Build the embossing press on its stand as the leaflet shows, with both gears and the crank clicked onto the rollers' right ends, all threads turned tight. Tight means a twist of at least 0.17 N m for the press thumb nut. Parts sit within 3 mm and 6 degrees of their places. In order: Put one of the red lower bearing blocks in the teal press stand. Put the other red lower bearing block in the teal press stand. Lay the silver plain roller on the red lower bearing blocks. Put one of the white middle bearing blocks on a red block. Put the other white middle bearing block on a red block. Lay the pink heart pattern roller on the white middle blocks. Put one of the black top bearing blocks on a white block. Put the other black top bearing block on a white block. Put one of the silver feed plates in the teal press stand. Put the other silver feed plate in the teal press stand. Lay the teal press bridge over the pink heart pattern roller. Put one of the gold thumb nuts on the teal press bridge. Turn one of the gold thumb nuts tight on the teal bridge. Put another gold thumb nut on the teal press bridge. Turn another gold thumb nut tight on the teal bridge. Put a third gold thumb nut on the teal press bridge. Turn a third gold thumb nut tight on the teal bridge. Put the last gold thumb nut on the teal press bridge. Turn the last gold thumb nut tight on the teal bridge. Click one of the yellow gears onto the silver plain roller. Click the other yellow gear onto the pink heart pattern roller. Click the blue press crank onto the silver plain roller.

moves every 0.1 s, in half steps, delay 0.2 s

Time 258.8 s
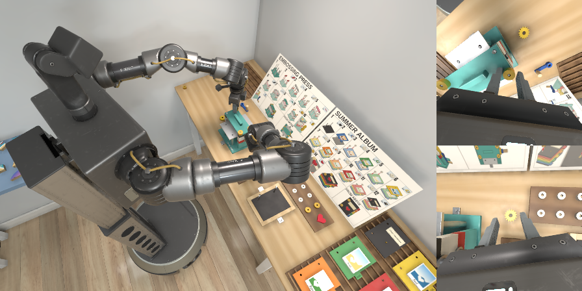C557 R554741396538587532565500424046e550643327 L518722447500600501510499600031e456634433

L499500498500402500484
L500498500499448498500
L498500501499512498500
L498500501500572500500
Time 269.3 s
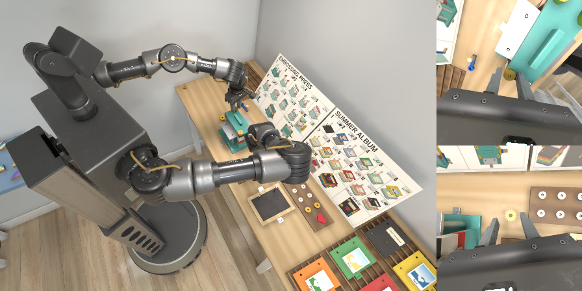C557 R554741396538587532565500424046e550643327 L518722447500600500441500419031e456635434

L500500500500380500500e500498500
L500500500500382500500e502500499
L500500500500382500500e500500497
L499500498500382500500e499498498
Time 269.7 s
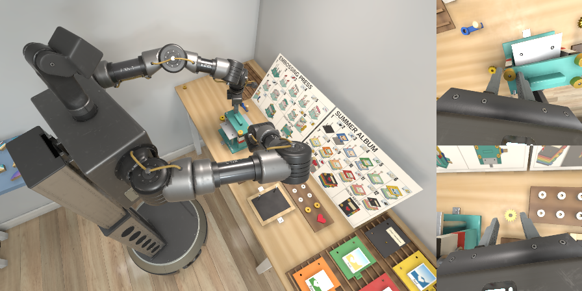C557 R554741396538587532565500424046e550643327 L518722447500600500521500402031e456635433

L498500501500380500500e501500502
L498498501500382500500e498498501
L500500500500384500500e500498500
L500500500500382500500e500498500
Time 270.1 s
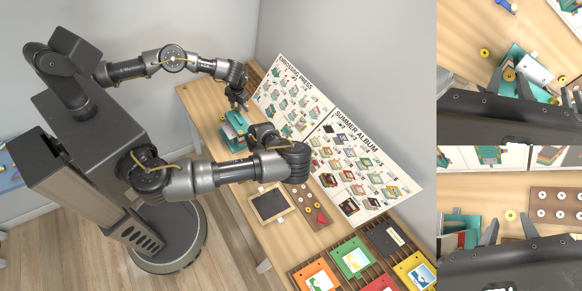C557 R554741396538587532565500424046e550643327 L518722447500600500591500459031e456635433

L500500500500380500500e503502500
L500498500500380500500e500500500
L500500500500380500500e502504499
L500500500500382500500e500500500
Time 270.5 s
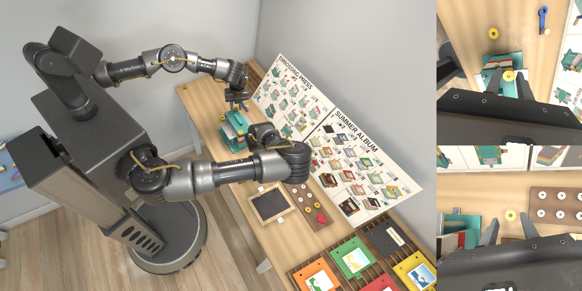C557 R554741396538587532565500424046e550643327 L518722447500600500595500532031e456634433

L500500500500380500500e501498502
L498500501500382500500e500500503
L497498500500390500483e498500501
L500500500500428500500
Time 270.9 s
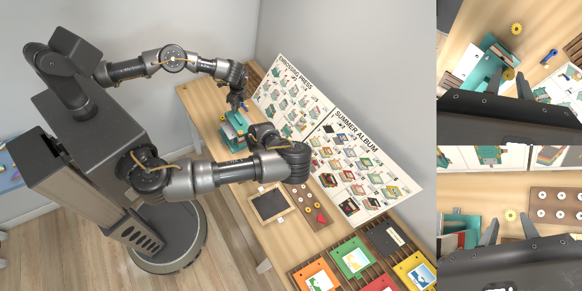C557 R554741396538587532565500424046e550644327 L518722447500600500531500595031e456635433

L500500500500478500500
L498502501500540500500
L498502501500584500500e498490507
L498502501500608500500e498492504
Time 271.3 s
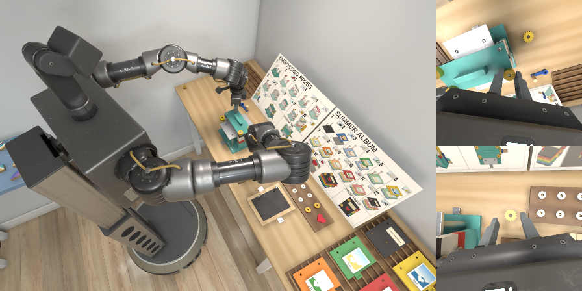C557 R554741396538587532565500424046e550643327 L518722447500600500520500598024e456634433

L500502500500614500500e500498500
L500502500500614500500e502502499
L500502500500610500500e499498498
L498502501500612500500e498498501
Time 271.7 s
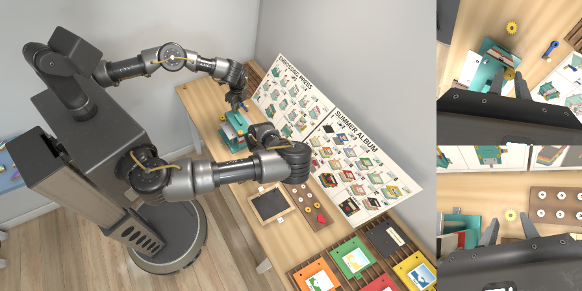C557 R554741396538587532565500424046e550643327 L518722447500600500588500547024e456633434

L498502501500612500500e500502500
L500502500500614500500e503502500
L500502500500612500500e502502499
L498502501500612500500e500502500
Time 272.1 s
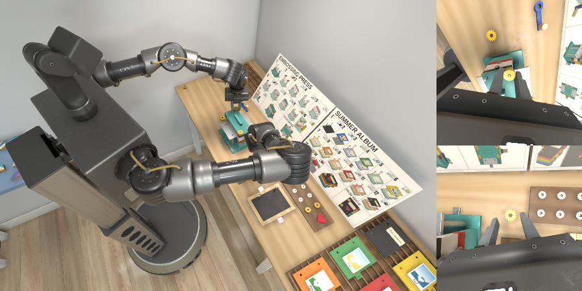C557 R555741396538587532565500424046e550643327 L518722447500600500598500480024e456633434

L500502500500612500500e500500500
L500502500500614500500e502504499
L500500500500614500500e502504499
L500500500500612500500e501498502
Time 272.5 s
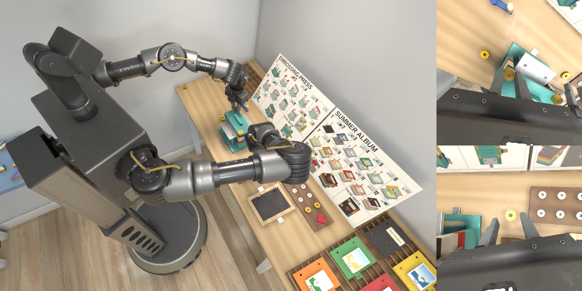C557 R554741396538587532565500424046e550644327 L518722447500600500553500415022e456633434

L500500500500612500500e500498500
L500500500500612500500e501498502
L500500500500612500500e501500502
L500500500500612500500e501502502
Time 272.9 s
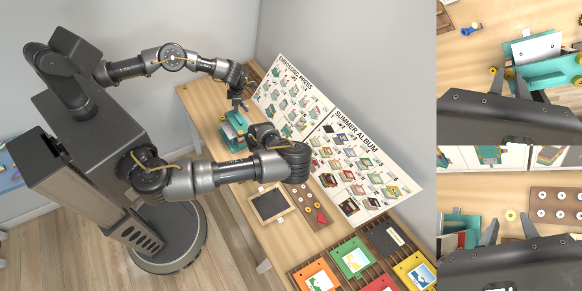C557 R554741396538587532565500424046e550644327 L518722447500600500477500403022e456633433

L500500500500604500500e501502502
L500500500500568500500
L498500501500528500500
hold
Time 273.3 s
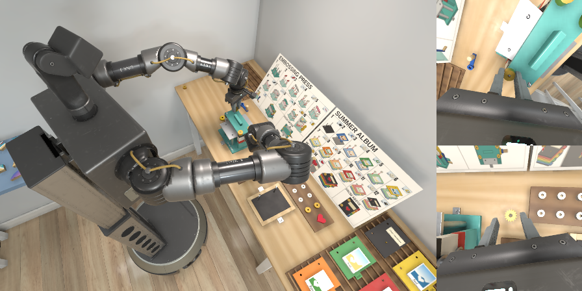C557 R555741396538587532565500424046e550643327 L518722447500600500421500438022e456633434

hold
L500500500
L500500500500520500500e503506500
L500500500500558500500e499502498
L500500500498566501500
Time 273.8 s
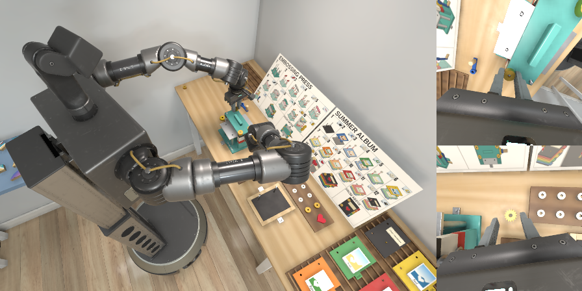C557 R554741396538587532565500424046e550643327 L518722447500600500419500441022e456633434

L500500500500540500500
hold
L500500500500500500500
hold
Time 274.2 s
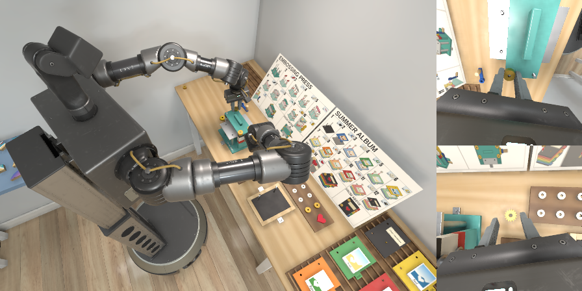C557 R554741396538587532565500424046e550643327 L518722447500600500404500472022e455632434

hold
L498500501500538500500e501504502
L498500501500572500500
L500500500500558500500
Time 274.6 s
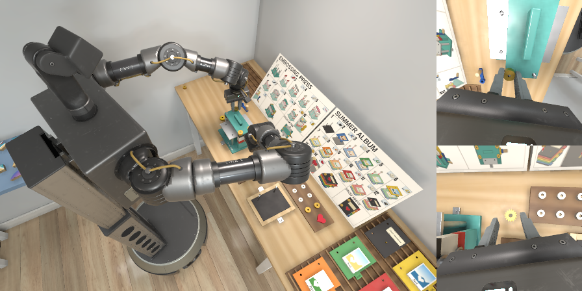C557 R554741396538587532565500424046e550643327 L518722447500600500402500480022e456633434

L500500500500524500500
hold
hold
L500500500500500500510
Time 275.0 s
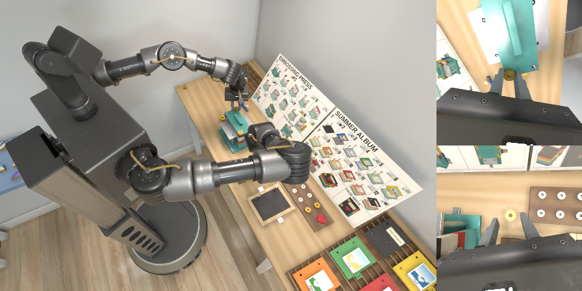C557 R554741396538587532565500424046e550643327 L518722447500600500400500506022e455631434

L500500500500492500509
L500500500500452500500
L500500500500410500500
L497500500500388500500e500516497
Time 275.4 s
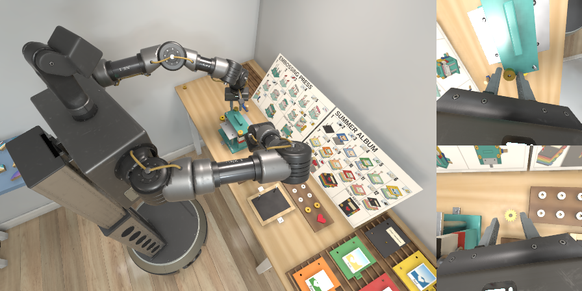C557 R554741396538587532565500424046e550643327 L518722447500600500400500493031e456632434

L497500500500384500500e500508500
L498498501500382500500e498500501
L500500500500382500500e503500500
L500500500500382500500e499500498
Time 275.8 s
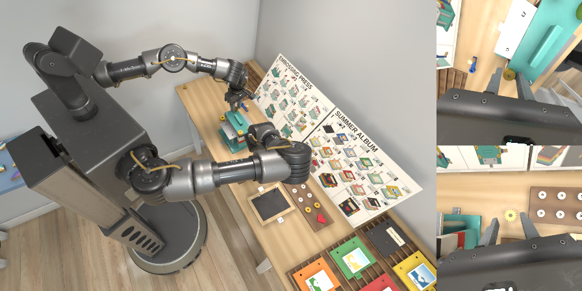C557 R554741396538587532565500424046e550644327 L518722447500600500436500423031e456635433

L500500500500382500500e500500500
L500500500500382500500e500500500
L500500500500380500500e501498502
L500500500500380500500e500500500
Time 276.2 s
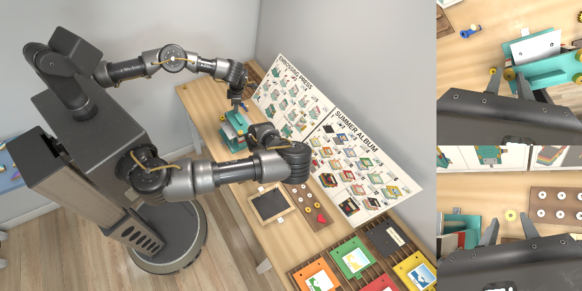C557 R555741396538587532565500424046e550643327 L518722447500600500514500401031e456635433

L500498500500380500500e499500498
L500498500500382500500e499500498
L500500500500380500500e501498502
L497500500500380500500e498502501
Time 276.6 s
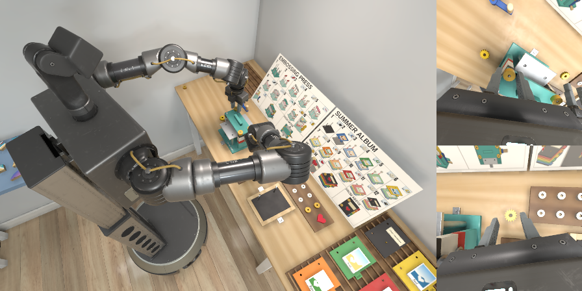C557 R555741396538587532565500424046e550643327 L518722447500600500584500445031e456635433

L498500501500380500500e501502502
L500500500500382500500e502500499
L500500500500390500483e500498500
L499500498500428500500
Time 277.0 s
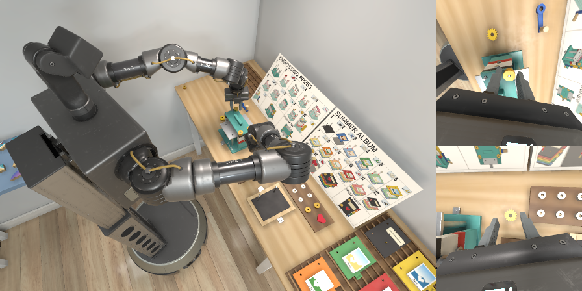C557 R554741396538587532565500424046e550643327 L518722447500600500594500535031e456635433

L499500498500478500500
L500500500500542500500
L500500500500592500500e498486504
L498500501500616500500e498492504
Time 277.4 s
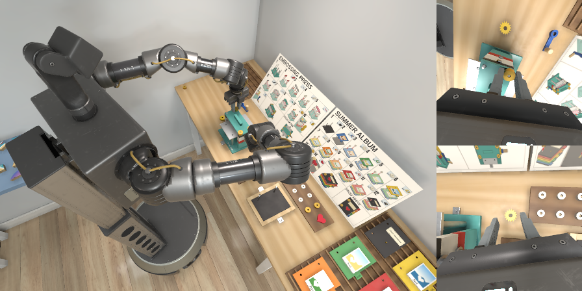C557 R554741396538587532565500424046e550644327 L518722447500600500593500536023e456634434

L500500500500622500500e500500500
L500500500500620500500e499500498
L500500500500620500500e502504499
L500500500500620500500e502502499
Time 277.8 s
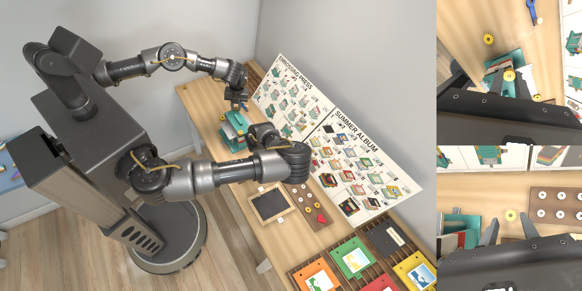C557 R554741396538587532565500424046e550644327 L518722447500600500593500463023e456633434

L500500500500622500500e500496500
L497500500500622500500e500496503
L497500500500620500500e497500500
L500500500500620500500e502502499
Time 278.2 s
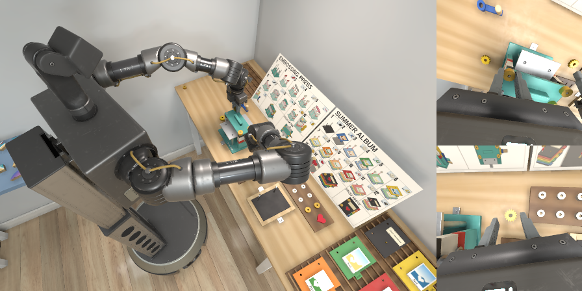C557 R554741396538587532565500424046e550644327 L518722447500600500533500405023e456633434

L500500500500622500500e500502497
L500500500500622500500e500502497
L500500500500612500500e502502499
L498500501500574500500
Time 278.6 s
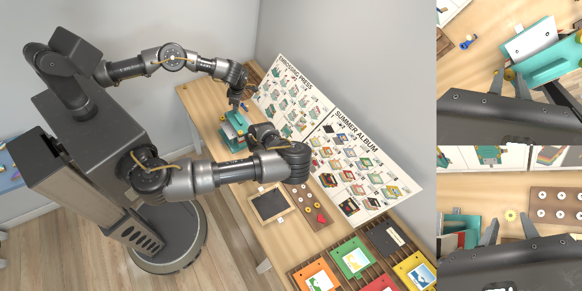C557 R554741396538587532565500424046e550644327 L518722447500600500451500413023e456633434

L498500501500530500500
hold
hold
L500500500500524500500e502504499
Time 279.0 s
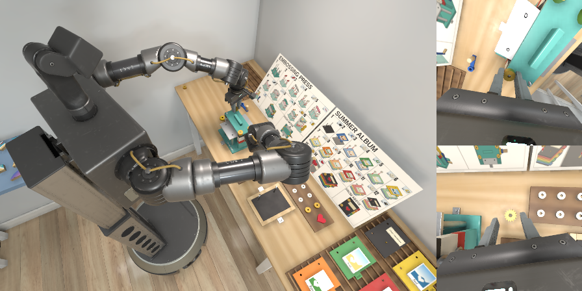C557 R554741396538587532565500424046e550644327 L518722447500600500425500434023e456633434

L500500500500544500500
L500500500500536500500e503502500
L498498501500516500500
hold
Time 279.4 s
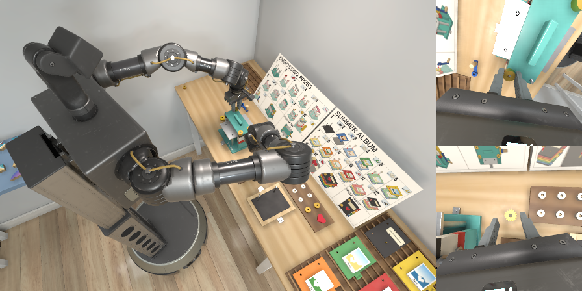C557 R554741396538587532565500424046e550644327 L518722447500600500413500451023e456633434

hold
L500500500
L500500500500512500500
L500500500500536500500e502502499
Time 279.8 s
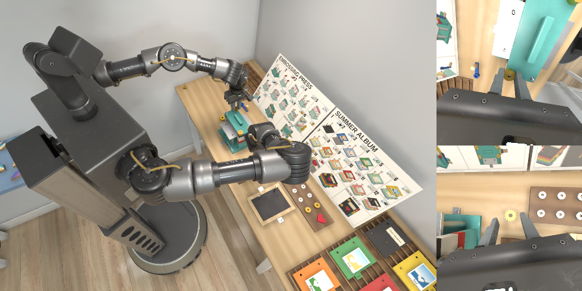C557 R555741396538587532565500424046e550644327 L518722447500600500412500452022e456633434

L500500500500542500500
hold
L498500501500506500500
hold
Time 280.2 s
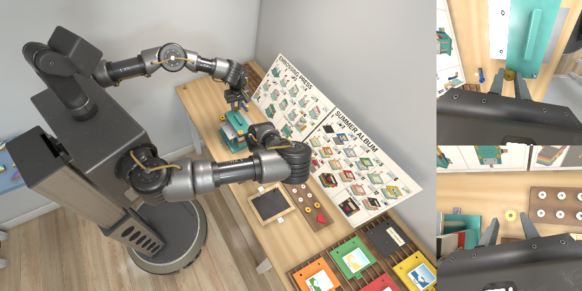C557 R554741396538587532565500424046e550643327 L518722447500600500404500472022e456633433

hold
L500500500500538500500e500496500
L500500500500572500500e501490504
L500500500500560500500
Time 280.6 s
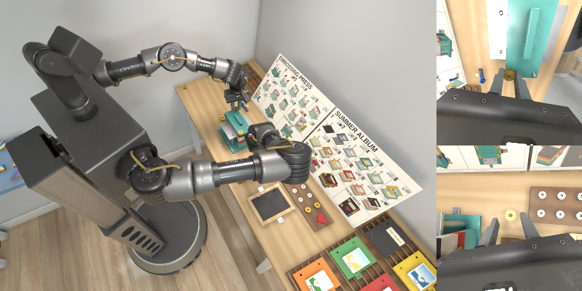C557 R554741396538587532565500424046e550644327 L518722447500600500401500488022e456632434

hold
hold
hold
L500500500500538500500
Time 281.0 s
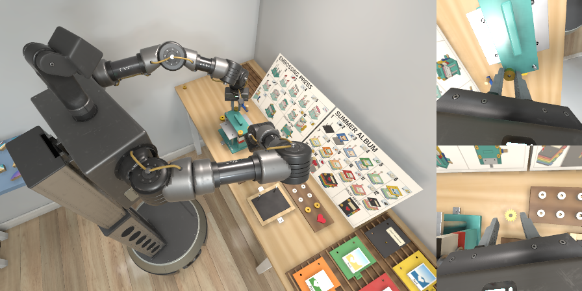C557 R554741396538587532565500424046e550644327 L518722447500600500400500507022e455631434

L500500500500572500500
L498500501500560500500
L500500500500524500500
hold
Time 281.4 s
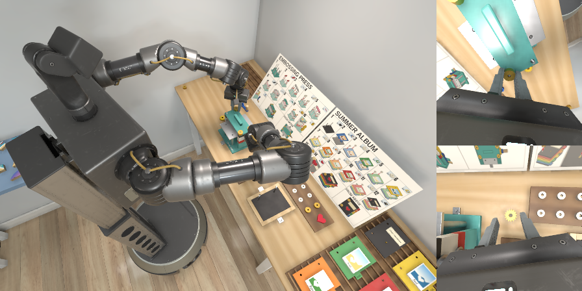C557 R554741396538587532565500424046e550644327 L518722447500600500408500539022e455630434

hold
hold
L498500501500498500510
L498500501500492500509
L498500501500460500500
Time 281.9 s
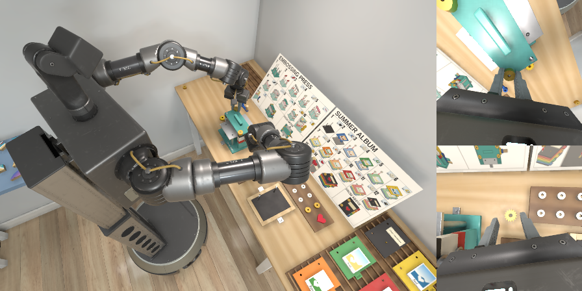C557 R554741396538587532565500424046e550644327 L518722447500600500408500540028e455630434

L500500500500424500500
L502500499499404498500
L499498498500400500500
L498498501500400500500e502510499
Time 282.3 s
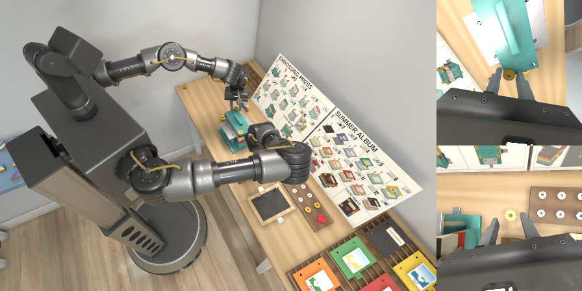C557 R554741396538587532565500424046e550644327 L518722447500600500400500497031e456633434

L499500498500400500500e500502500
L500500500500400500500e500500500
L500500500500406500483e499500498
L500500500500440500500
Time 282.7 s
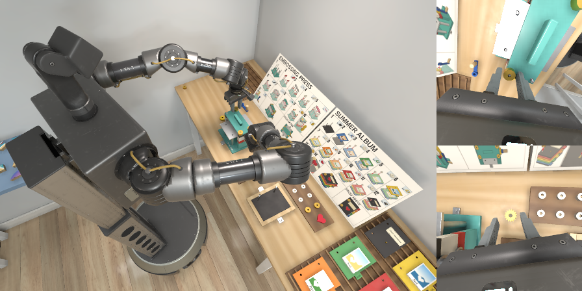C557 R554741396538587532565500424046e550644327 L518722447500600500426500432031e456635433

L500500500500484500500
L500500500500536500500
L500500500500568500500
L498498501502556499500e498494504
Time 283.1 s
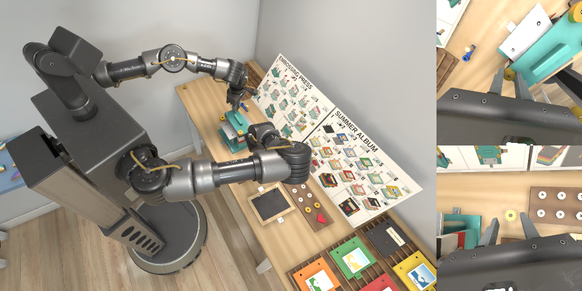C557 R554741396538587532565500424046e550644327 L518722447500600500439500421023e456634434

hold
L500500500500504500500
hold
hold
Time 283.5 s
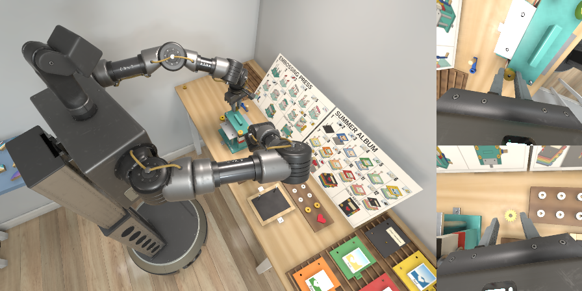C557 R555741396538587532565500424046e550643327 L518722447500600500421500438022e456634434

hold
L500500500500538500500
L498500501500570500500e496494501
L498500501500558500500
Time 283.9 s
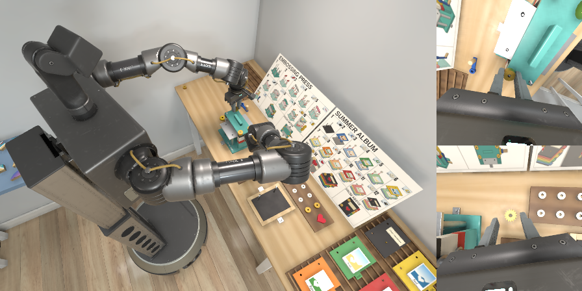C557 R554741396538587532565500424046e550643327 L518722447500600500416500446022e456633434

hold
hold
hold
L500498500500538500500e502502499
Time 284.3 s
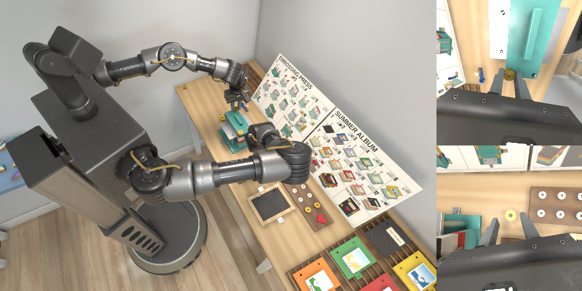C557 R554741396538587532565500424046e550644327 L518722447500600500405500469022e455633434

L500498500500572500500
L500500500500560500500
hold
L500500500500504500500
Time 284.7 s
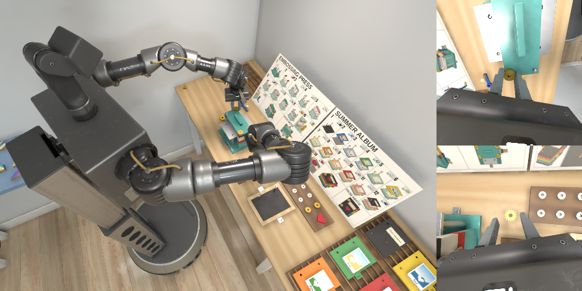C557 R554741396538587532565500424046e550644327 L518722447500600500400500502022e455632434

hold
hold
L500498500500498500510
L500498500500490500509
L500500500500454500500
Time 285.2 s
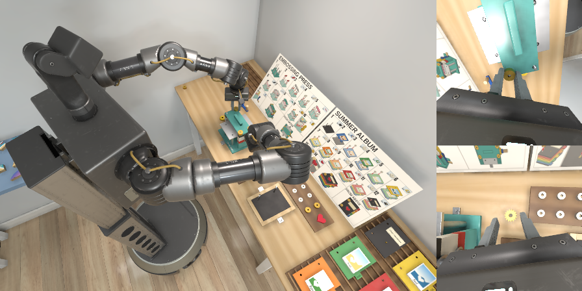C557 R554741396538587532565500424046e550644327 L518722447500600500400500504022e455632434

L499500498500412500500
L499500498500388500500e502516496
L497500500500384500500e500508500
L498500501502382499500e500502503
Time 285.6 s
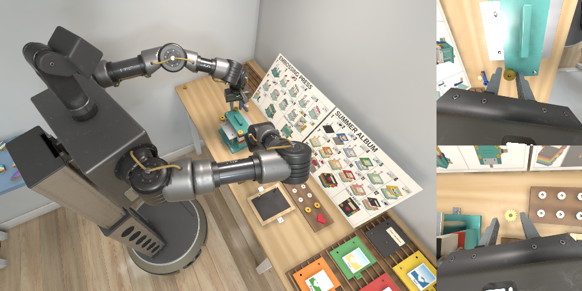C557 R554741396538587532565500424046e550644327 L518722447500600500411500454031e456635433

L498500501500382500500e498500501
L500500500500382500500e500496500
L500500500500380500500e500498500
L500500500500382500500e500500500
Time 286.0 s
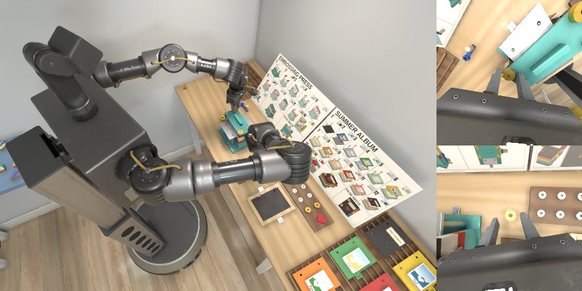C557 R554741396538587532565500424046e550644327 L518722447500600500465500406031e456635433

L500500500500382500500e500498500
L500500500500384500500e500498500
L500498500500382500500e502502499
L500498500500382500500e502502499
